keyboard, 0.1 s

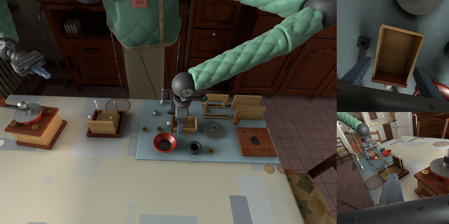R -477 532 653, 84 22 -50, -52 0 -86, 0. L 71 675 537, 0 100 0, -5 0 -100, 88. Base. Camera 716, 2 75 66, 100 -3 0

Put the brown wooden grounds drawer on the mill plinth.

L> w1
